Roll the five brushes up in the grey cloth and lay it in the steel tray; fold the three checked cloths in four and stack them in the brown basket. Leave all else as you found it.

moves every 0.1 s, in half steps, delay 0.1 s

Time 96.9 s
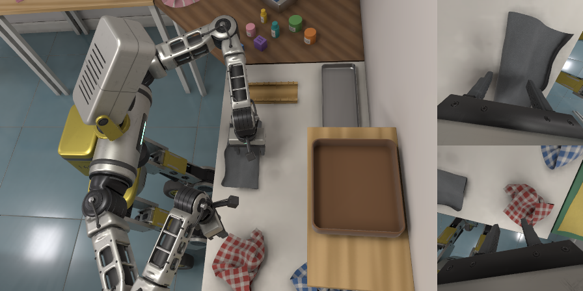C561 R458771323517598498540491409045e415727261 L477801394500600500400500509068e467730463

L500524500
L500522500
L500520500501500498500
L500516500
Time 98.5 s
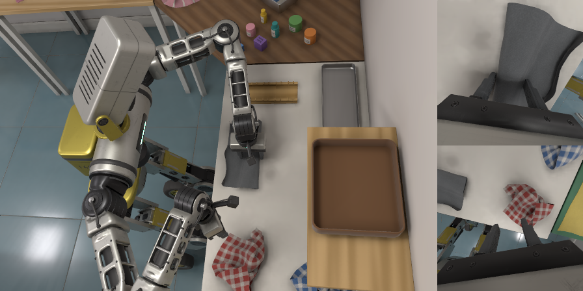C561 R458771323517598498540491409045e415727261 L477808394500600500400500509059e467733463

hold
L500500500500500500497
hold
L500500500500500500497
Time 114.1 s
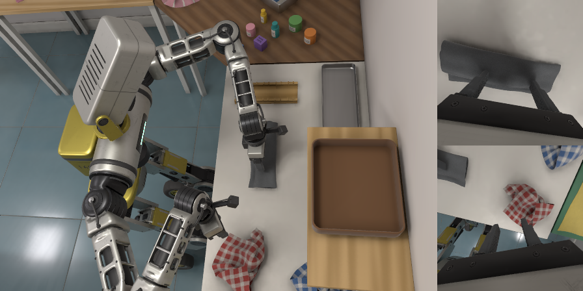C561 R458771323517598498540491409045e415727261 L486803391507600499490500400088e468731460

L498510499
L500508500
hold
hold
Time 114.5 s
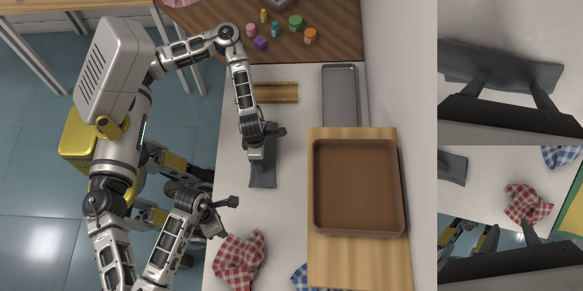C561 R458771323517598498540491409045e415727261 L486805391507600499490500400088e468732460

hold
L500500500
L500502500
L500504500
L500506500
L504506500
L513506498
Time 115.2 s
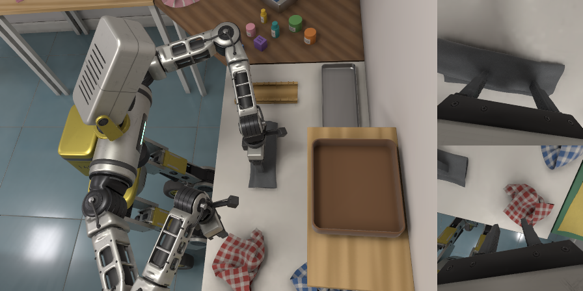C561 R458771323517598498540491409045e415727261 L486805391507600499490500400088e468733460

L520504498
L522504499
L520504498
L520504498
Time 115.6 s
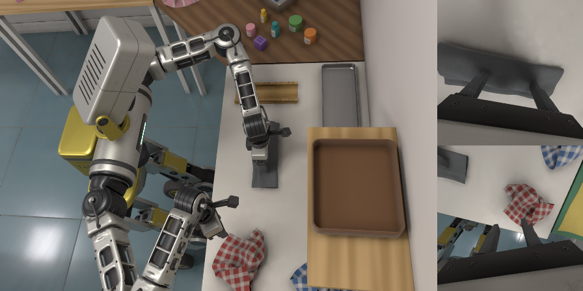C561 R458771323517598498540491409045e415727261 L490805391507600499490500400088e468733459

L520504498
L522504499
L522504499
L520504498
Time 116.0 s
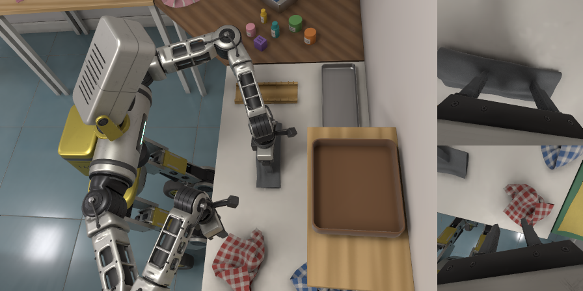C561 R458771323517598498540491409045e415727261 L494805390507600499490500400088e469734457

L520504498
L522504499
L522504499
L522504499
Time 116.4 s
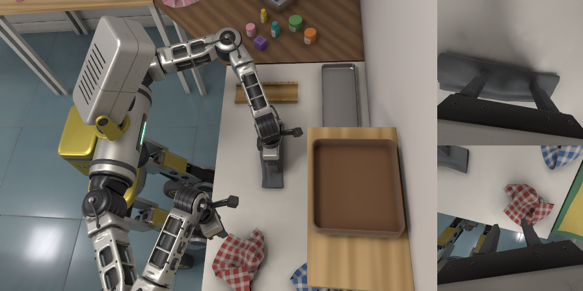C561 R458771323517598498540491409045e415727261 L498805390507600499490500400088e469734456

L520504498
L520504498
L521504496
L521504496
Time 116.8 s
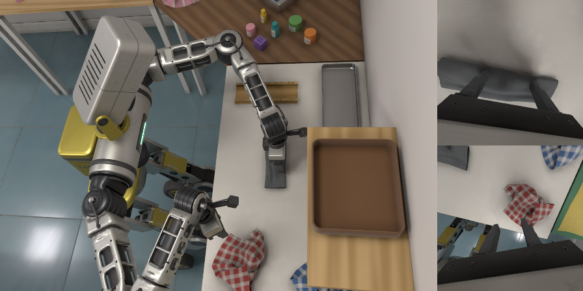C561 R458771323517598498540491409045e415727261 L503805390507600499490500400088e469735454

L515504497
L507504500
hold
hold
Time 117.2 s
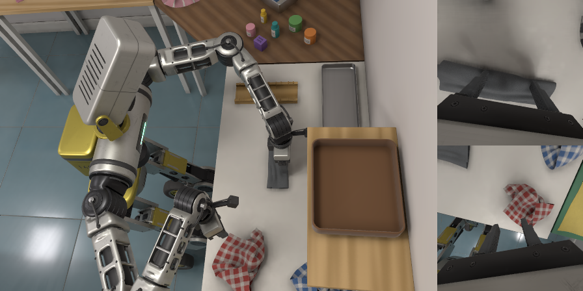C561 R458771323517598498540491409045e415727261 L506805389507600499490500400088e470735452

hold
hold
L500498500
L497494501
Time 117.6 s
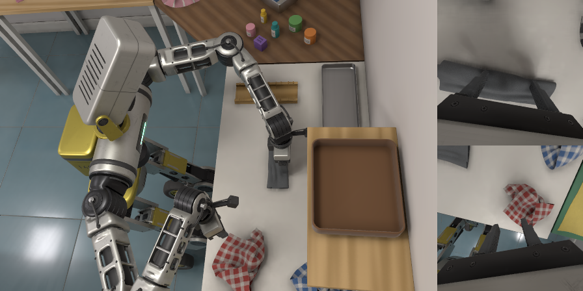C561 R458771323517598498540491409045e415727261 L506805389507600499490500400088e470735452

L493488500
L487482502
L479480504
L470484503
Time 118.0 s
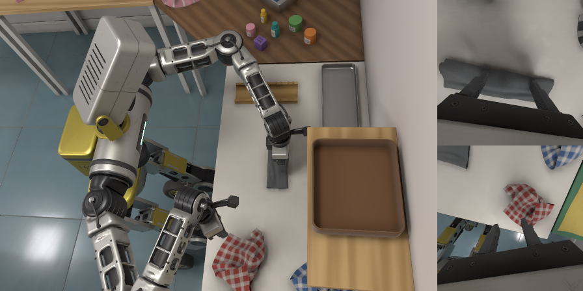C561 R458771323517598498540491409045e415727261 L504803389507600499490500400088e469734453

L468494502
L468504502
L476510502500500500500
L486514501
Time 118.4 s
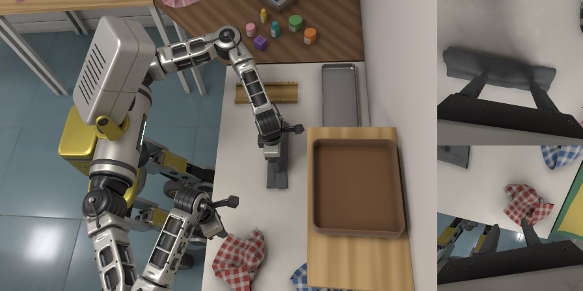C561 R458771323517598498540491409045e415727261 L498801390507600499490500400088e469733457

L495516501
L497516501
L497510501
L498506499
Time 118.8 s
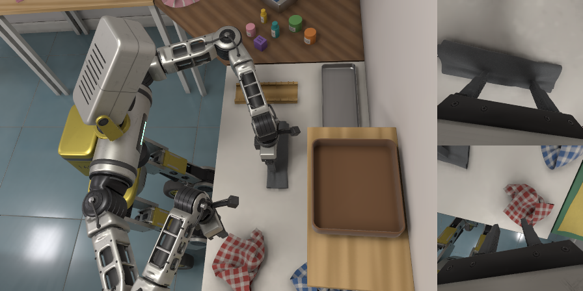C561 R458771323517598498540491409045e415727261 L496804390507600499490500400088e469734457

L500504500
hold
hold
hold
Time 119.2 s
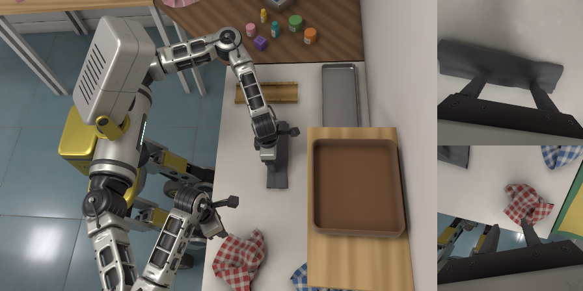C561 R458771323517598498540491409045e415727261 L496805390507600499490500400088e469735457

L500504500
hold
hold
L504504500
L513504498
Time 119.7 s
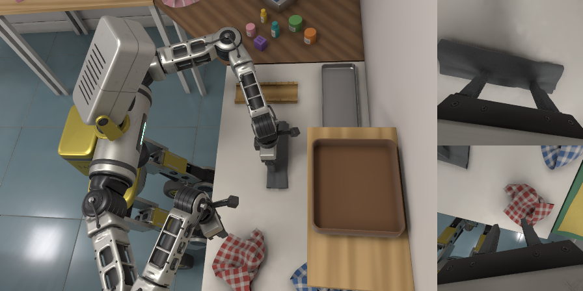C561 R458771323517598498540491409045e415727261 L496805390507600499490500400088e469735457

L520504498
L522504499
L520504498
L520502498
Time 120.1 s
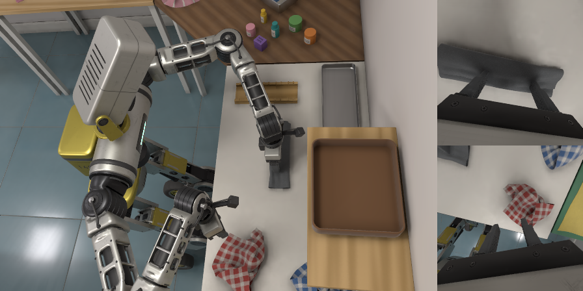C561 R458771323517598498540491409045e415727261 L500805390507600499490500400088e469735456

L522502499
L523502497
L523504497
L520504498
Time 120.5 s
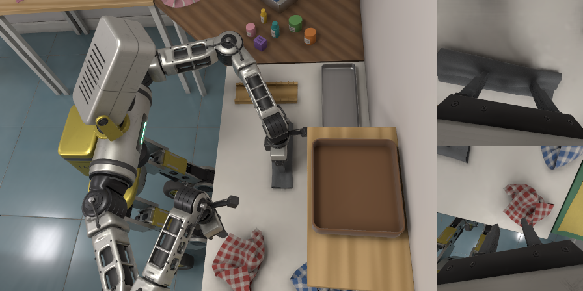C561 R458771323517598498540491409045e415727261 L504805389507600499490500400088e469736454

L522502499
L522502499
L520504498
L520504498
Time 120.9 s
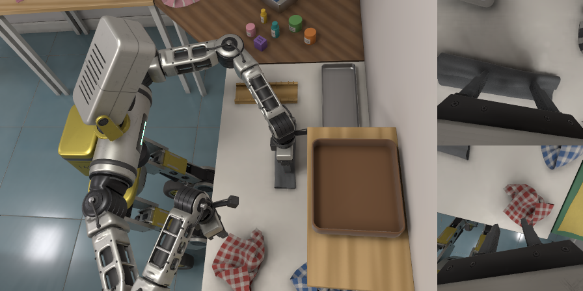C561 R458771323517598498540491409045e415727261 L508805389507600499490500400088e470737451

L523502497
L522502499
L520504498
L520502498
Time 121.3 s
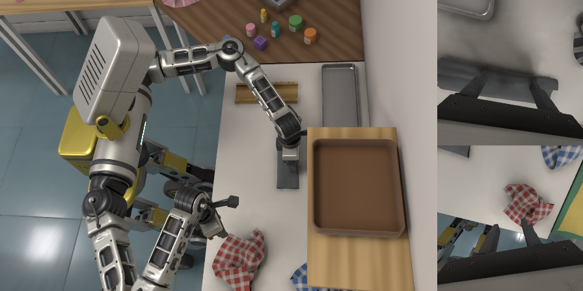C561 R458771323517598498540491409045e415727261 L513805389507600499490500400088e470737449

L517502498
hold
L503504499
hold
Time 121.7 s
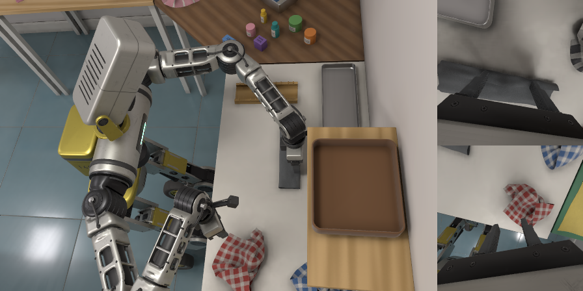C561 R458771323517598498540491409045e415727261 L516805388507600499490500400088e470738446

hold
hold
L500498500
L497494501
